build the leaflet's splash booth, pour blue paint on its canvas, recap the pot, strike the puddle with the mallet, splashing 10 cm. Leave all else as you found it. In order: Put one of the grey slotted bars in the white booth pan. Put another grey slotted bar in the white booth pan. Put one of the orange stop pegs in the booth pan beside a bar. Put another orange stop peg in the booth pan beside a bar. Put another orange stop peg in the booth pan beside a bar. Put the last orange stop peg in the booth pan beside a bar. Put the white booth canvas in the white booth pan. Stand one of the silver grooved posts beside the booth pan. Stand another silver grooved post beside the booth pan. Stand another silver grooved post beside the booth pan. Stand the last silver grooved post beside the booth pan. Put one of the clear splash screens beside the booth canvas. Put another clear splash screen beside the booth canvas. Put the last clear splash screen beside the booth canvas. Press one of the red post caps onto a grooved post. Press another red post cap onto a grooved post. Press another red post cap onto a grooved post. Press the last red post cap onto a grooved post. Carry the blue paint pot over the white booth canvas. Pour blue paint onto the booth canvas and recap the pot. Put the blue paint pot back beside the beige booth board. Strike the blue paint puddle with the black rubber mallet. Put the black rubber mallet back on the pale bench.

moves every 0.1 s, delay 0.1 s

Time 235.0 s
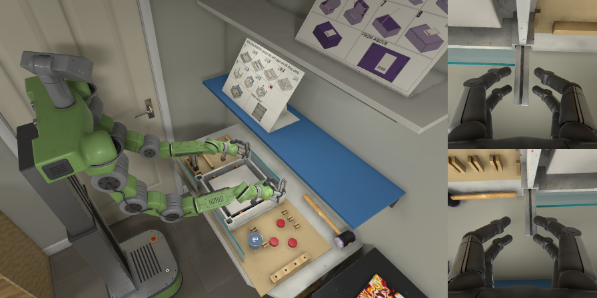C544 R563764447575550544449500586037t518474646i518527646m482527646r482473647e441739406 L526770526575551542451501587038t518527646i518473646m482473647r482527646e403731490

R497486448 L466467488500512501500t500501500
R499486449 L462468492500518502500
R499486449 L457474500500521503500
R500486449500500500500 L453480507500523504500
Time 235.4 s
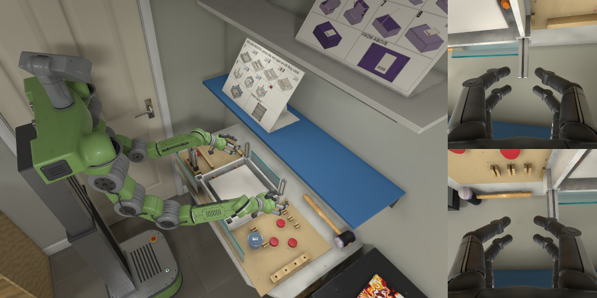C544 R562759425575550543450500587037t518474646i518527646m482527646r482473647e439740399 L511757521581553527469500595040t518528646i518472646m482472647r482528646e387736490

R501486449 L451488515499523504500
R501486449500499500500 L451494520499523504500
R500487457 L451498522499523503500
R500489467 L451499522499524502500
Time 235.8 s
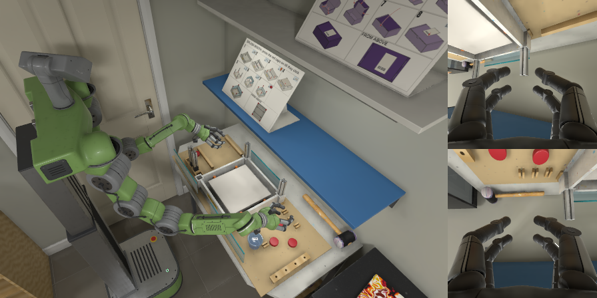C544 R563753403575550544449500586037t518473646i518527646m482527646r482473647e441738391 L491753527582557499501499600040t518528646i518472646m482472647r482528646e374738494

R499494482 L451499521498525501500
L450499520498525500500
L448499518499525499500
L448501515499524498500
